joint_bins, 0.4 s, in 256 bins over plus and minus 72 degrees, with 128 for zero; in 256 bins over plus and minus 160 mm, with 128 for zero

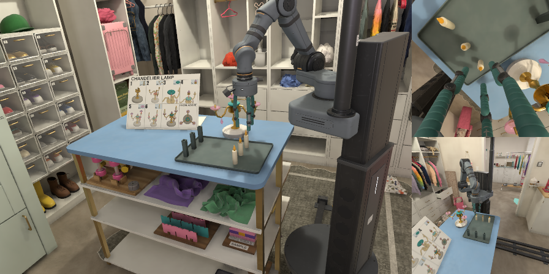R joints 23 -95 24 117 -11 44 122, 304 249 115, 0 1 -100, 87 49 1, 58. Torso joints 796. Base. Camera -483 1107 599, 71 -57 -41, -65 -75 -9

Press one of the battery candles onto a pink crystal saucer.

131 125 146 130 134 105 134 67 128 128 128 128
